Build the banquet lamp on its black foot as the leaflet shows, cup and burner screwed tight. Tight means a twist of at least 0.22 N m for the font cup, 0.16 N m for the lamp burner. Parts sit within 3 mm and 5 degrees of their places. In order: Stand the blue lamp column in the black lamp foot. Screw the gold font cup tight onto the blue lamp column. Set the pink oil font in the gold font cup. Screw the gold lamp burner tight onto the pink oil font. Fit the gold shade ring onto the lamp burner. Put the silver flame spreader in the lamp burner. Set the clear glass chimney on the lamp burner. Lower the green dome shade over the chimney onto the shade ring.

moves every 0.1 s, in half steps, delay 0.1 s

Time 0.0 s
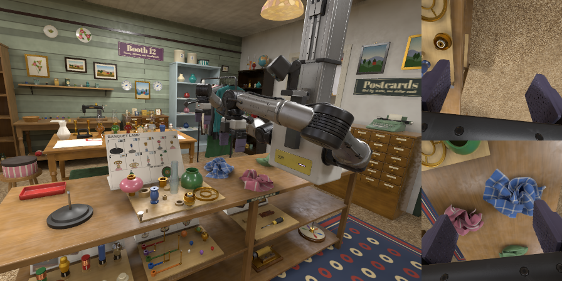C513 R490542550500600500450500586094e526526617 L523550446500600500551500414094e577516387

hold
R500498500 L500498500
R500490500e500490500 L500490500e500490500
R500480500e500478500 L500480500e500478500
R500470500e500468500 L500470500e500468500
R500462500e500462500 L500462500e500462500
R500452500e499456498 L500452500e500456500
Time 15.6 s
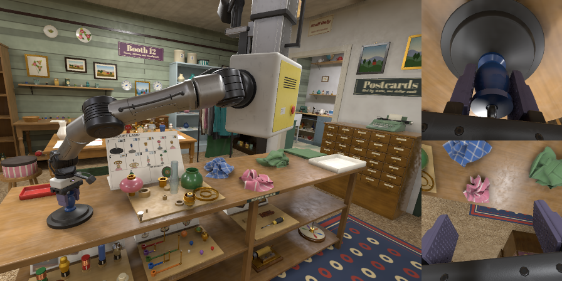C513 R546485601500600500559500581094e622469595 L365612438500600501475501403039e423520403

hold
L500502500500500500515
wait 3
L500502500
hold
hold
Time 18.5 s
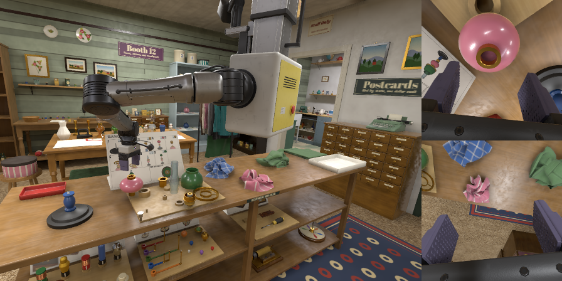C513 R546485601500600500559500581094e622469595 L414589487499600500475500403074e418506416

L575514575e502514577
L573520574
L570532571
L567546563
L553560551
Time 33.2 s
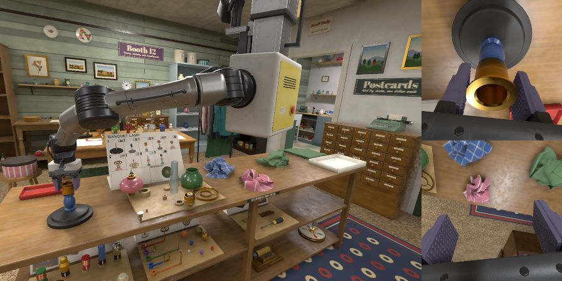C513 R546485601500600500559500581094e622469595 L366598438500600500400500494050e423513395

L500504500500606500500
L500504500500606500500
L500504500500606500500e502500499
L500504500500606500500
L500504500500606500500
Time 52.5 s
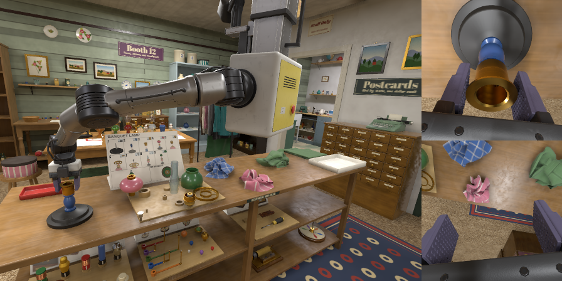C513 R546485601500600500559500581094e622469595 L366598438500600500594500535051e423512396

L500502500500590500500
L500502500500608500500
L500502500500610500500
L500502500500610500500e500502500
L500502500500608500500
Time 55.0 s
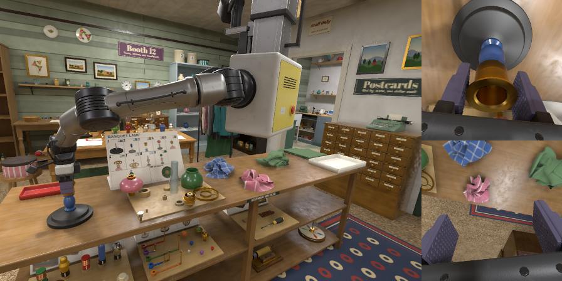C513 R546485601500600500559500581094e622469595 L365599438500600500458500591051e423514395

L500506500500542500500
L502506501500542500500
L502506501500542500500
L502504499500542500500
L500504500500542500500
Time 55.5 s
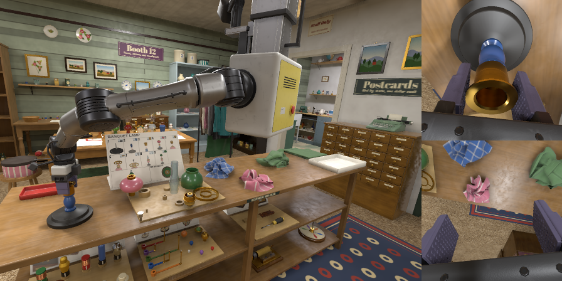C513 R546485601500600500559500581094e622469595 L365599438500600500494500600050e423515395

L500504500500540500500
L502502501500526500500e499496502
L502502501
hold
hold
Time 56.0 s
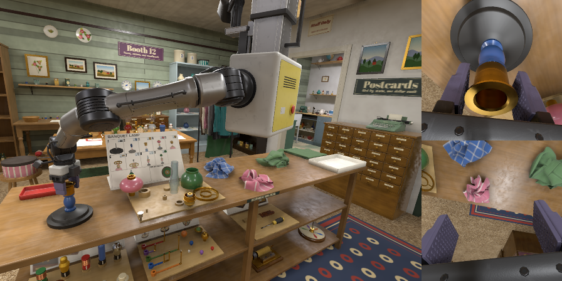C513 R546485601500600500559500581094e622469595 L365600438500600500515500599051e423515395

L502502499500502500515
hold
hold
hold
hold
hold
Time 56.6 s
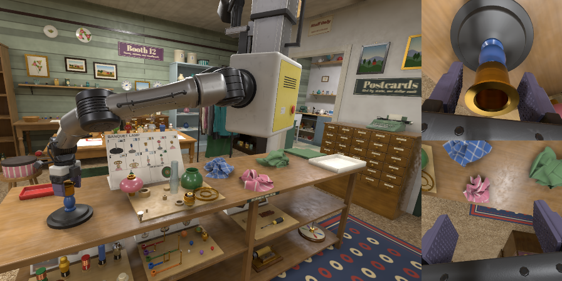C513 R546485601500600500559500581094e622469595 L366600438500600500516500599066e423515395

hold
hold
L498482501
L500462500500500500495
L501452502
L506454505498498501500
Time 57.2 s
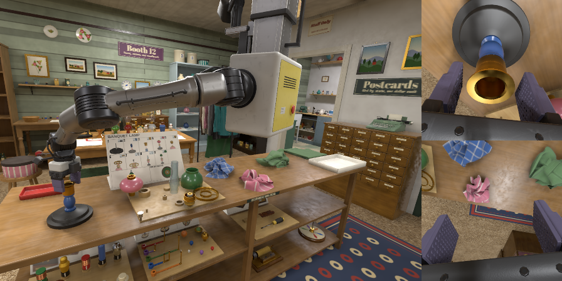C513 R546485601500600500559500581094e622469595 L366593438500600500516500599066e423512393

L519460521500490500500
L536472537500482500500
L549486552500474500500e495486504
L559496562500468500500
L562500565500464500500
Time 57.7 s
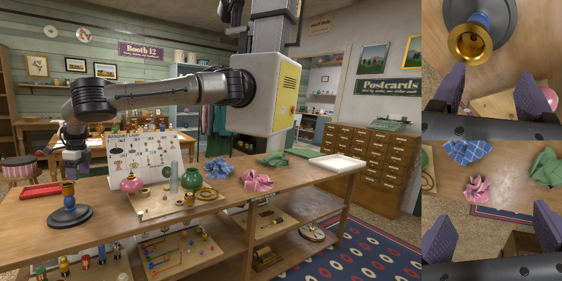C513 R546485601500600500559500581094e622469595 L374587447499600500500500600061e423508391

L564504564499462498500
L562508565501460498500
L560508565502462499500
L562508565500462500500e492504534
L561508563500462500500e491502538
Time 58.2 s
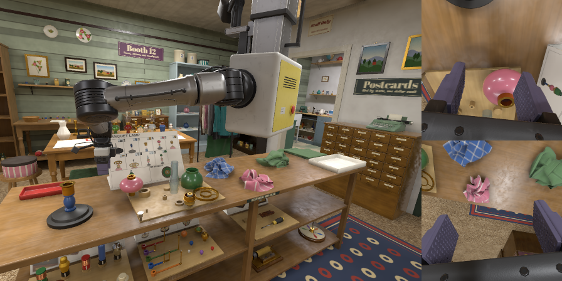C513 R546485601500600500559500581094e622469595 L391588465500600500465500594061e422509396

L562510565500462500500
L561514563500462500500
L552518555500464500500
L543520545502468499500
L528520529502478499500
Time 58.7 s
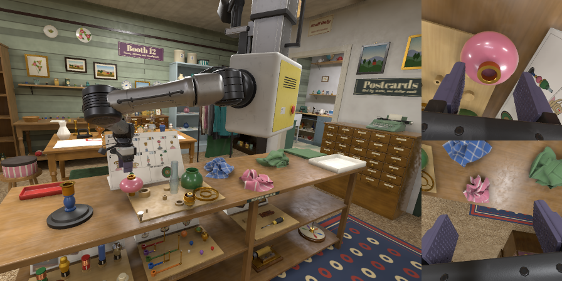C513 R546485601500600500559500581094e622469595 L407592482499600500433500574061e420513408

L515520516499486498500
L504512505
L502506501
hold
L500500500
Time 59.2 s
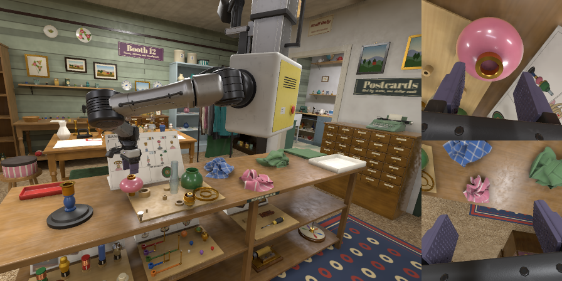C513 R546485601500600500559500581094e622469595 L409595484500600499429501570061e420515411

L500502500
L502516499501500502500
L505532496501500502465
L506538498
L502534499e503512510
L500520500
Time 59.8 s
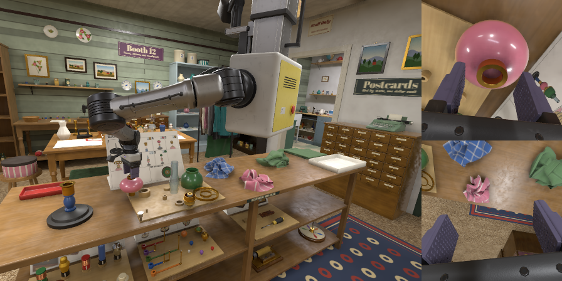C513 R546485601500600500559500581094e622469595 L410602484500600500429500570056e421519412

hold
hold
hold
hold
hold
L499484498
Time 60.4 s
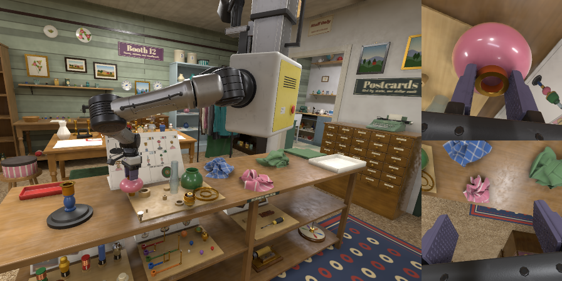C513 R546485601500600500559500581094e622469595 L410603484499600500429500570037e421519413

L497466497
L484444488500496500500
L471430473500490500500
L459424460500480500500
L451428450500474500500
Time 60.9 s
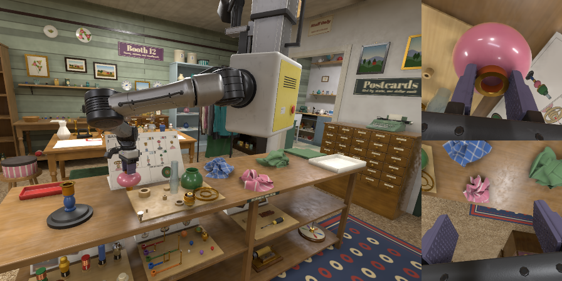C513 R546485601500600500559500581094e622469595 L406591480499600500425500566037e420511405

L446432445500470500500e505462446
L443438442500468500500e505464455
L440442439500468500500e507468456
L437446438500468500500
L435450436500468500500
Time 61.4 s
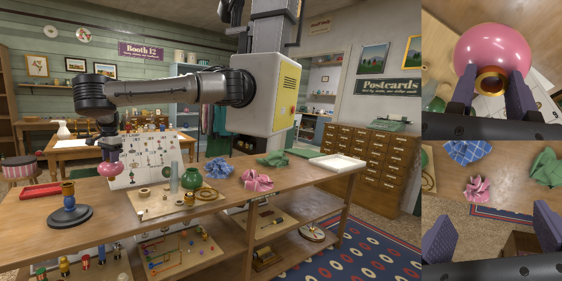C513 R546485601500600500559500581094e622469595 L391574464500600500409500542037e422503392

L435456436500466500500
L433462433500466500500
L433468433500468500500
L434478434500470500500
L441490443498474501500e503492495
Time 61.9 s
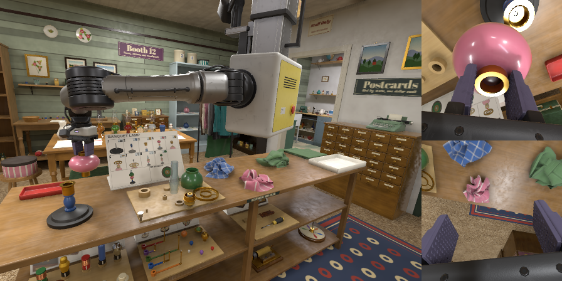C513 R546485601500600500559500581094e622469595 L373564446500600500401500513037e425500385

L458504458498480501500e499496502
L477512478500488500500
L491512492500494500500
L498502499
hold
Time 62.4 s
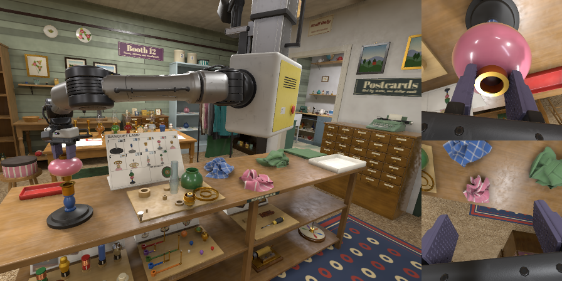C513 R546485601500600500559500581094e622469595 L366566439501600500400501499037e424500386

hold
L499506498
L498516499
L498518501
L501514502
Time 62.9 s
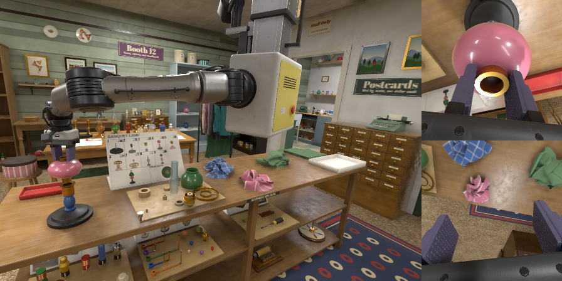C513 R546485601500600500559500581094e622469595 L365569438501600500400501499037e424502386

L500512500
L500514500
L498518501
L498522501
L500520500
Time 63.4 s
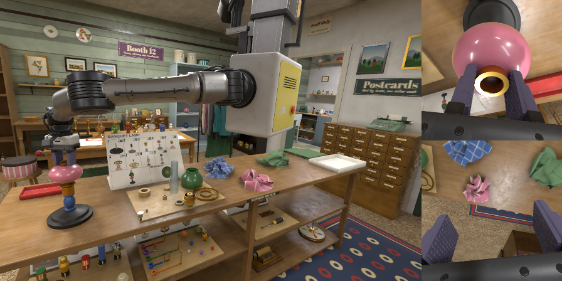C513 R546485601500600500559500581094e622469595 L365574438501600499400501499037e424504387

L500514500
hold
hold
L499502498501500502514
hold
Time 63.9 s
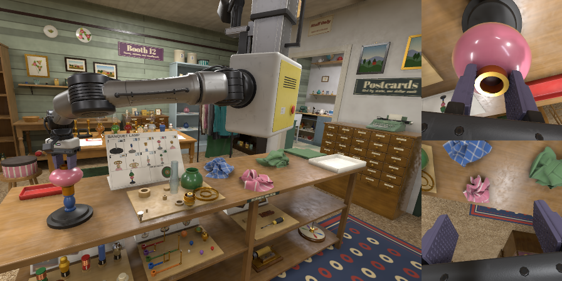C513 R546485601500600500559500581094e622469595 L365576439500600500400500499037e424505388

hold
hold
hold
hold
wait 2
L501484502500500500522
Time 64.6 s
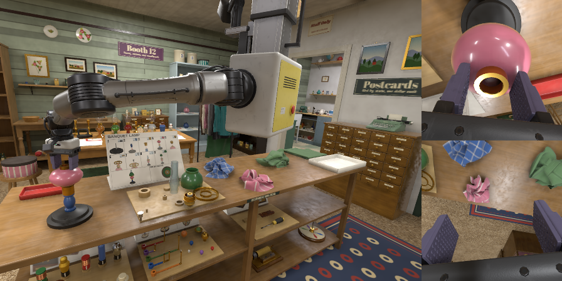C513 R546485601500600500559500581094e622469595 L365576438500600500400500499051e424505387

L505466503
L523458506500496500500
L550464512499492498500
L579482520499486498500e514484464
L597496525500480500500e517486461
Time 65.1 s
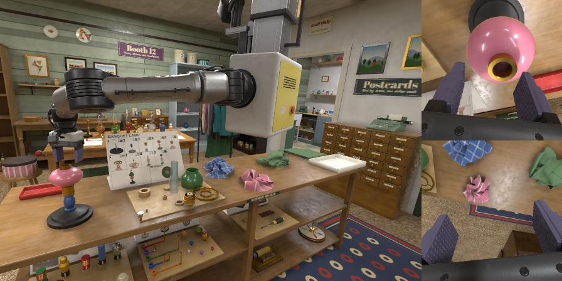C513 R546485601500600500559500581094e622469595 L373568440500600499400500495071e426501381

L606508526500472500500
L606518526500468500500
L604524527499466498500
L604526527499464498500
L604530527500462500500
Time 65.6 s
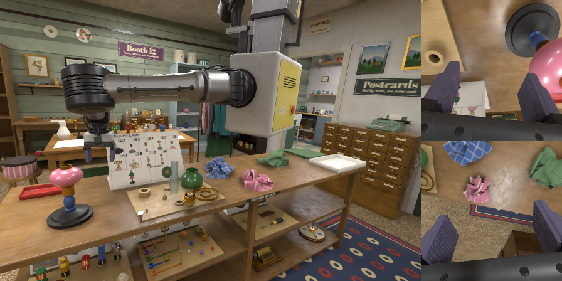C513 R546485601500600500559500581094e622469595 L398570447499600499404499471073e429501375

L604532525502462499500
L602534525501464498500e495516512
L602536525499464498500e491520519
L600536526500464500500e489524526
L600536526502464499500
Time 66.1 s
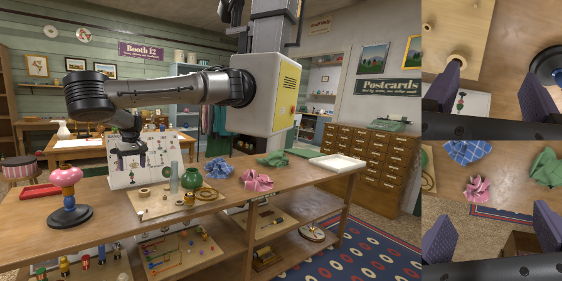C513 R546485601500600500559500581094e622469595 L426579454500600499420499440073e429506377

L600538526502464499500
L599540524499462498500
L597540525499462498500
L597542525500464500500
L597544525500464500500
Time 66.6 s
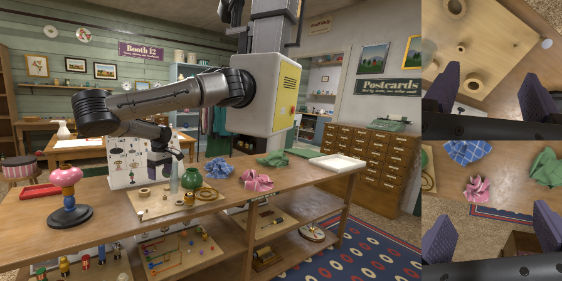C513 R546485601500600500559500581094e622469595 L455591461500600499448500415073e426521391

L597546523500466500500e508572560
L590546521500472500500e514570559
L577544520502478499500e520566550
L557538514502484499500
L534530508500492500500
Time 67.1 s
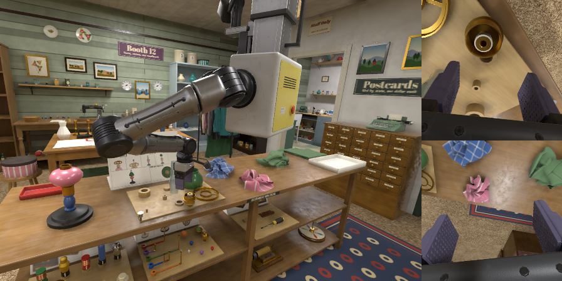C513 R546485601500600500559500581094e622469595 L479603467500600500472500404073e430539405

L513516502500496500500
hold
hold
hold
L501500502
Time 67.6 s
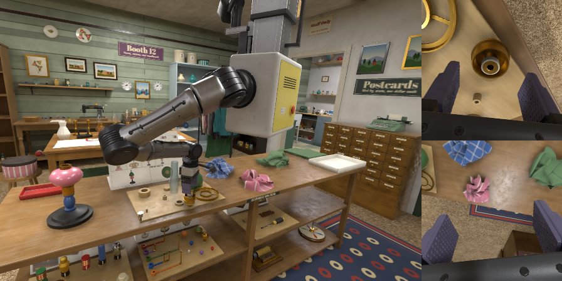C513 R546485601500600500559500581094e622469595 L482606467500600500475500403073e431541406

hold
L501506502
L501518502
L501530502
L500538500
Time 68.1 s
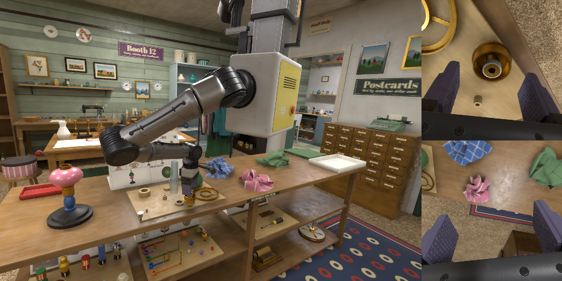C513 R546485601500600500559500581094e622469595 L482610468500600500475500403073e432543406

L502538499500500500468
L502532499
L500520500
L500508500
Le495496506
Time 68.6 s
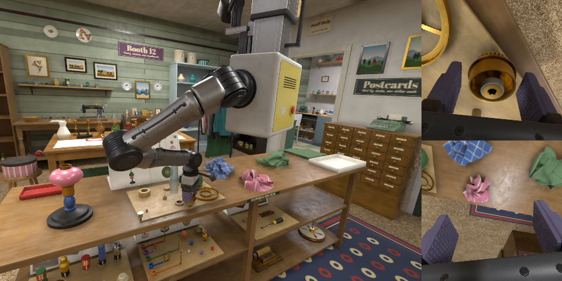C513 R546485601500600500559500581094e622469595 L482617468500600500475500403060e434546406

hold
hold
hold
hold
L500484500
L496466499
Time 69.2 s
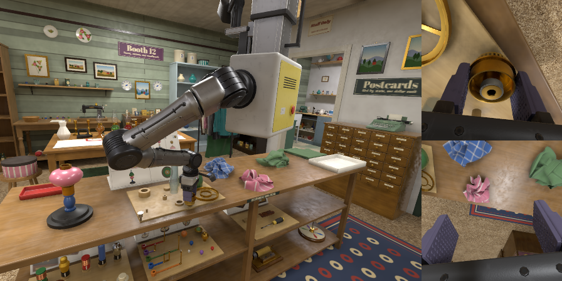C513 R546485601500600500559500581094e622469595 L482616468500600500475500403051e433545407

L480452496500496500500
L462446491500492500500
L443444486500488500500
L430444484500482500500
L423446482500476500500e486438448
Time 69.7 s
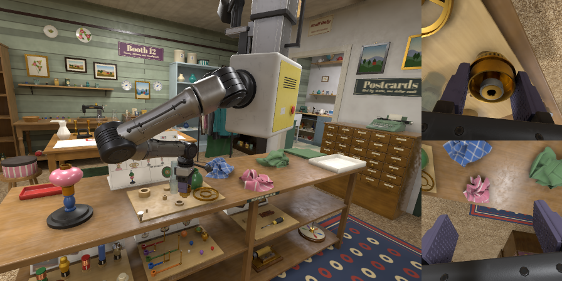C513 R546485601500600500559500581094e622469595 L475604466500600500480500402051e430537401

L423448480500470500500e491438449
L421450480500466500500
L418452479500464500500
L416452480498462501500
L416454480498462501500
